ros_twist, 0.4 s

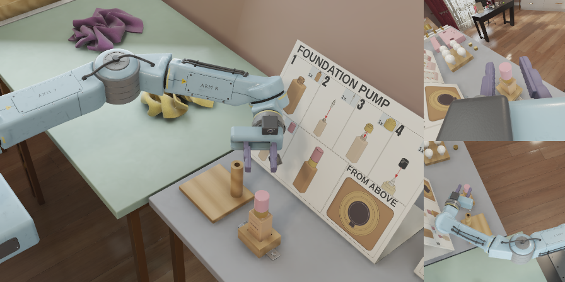R 582 -392 187, -62 -77 -11, -78 63 0, 38. Camera 14 -963 1001, 44 58 -68, 79 -61 -1

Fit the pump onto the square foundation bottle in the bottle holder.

twist: {linear: {x: 0.033, y: 0.041, z: 0.095}, angular: {x: 0.00, y: 0.00, z: 0.00}}
gripper: {position: 0.038}
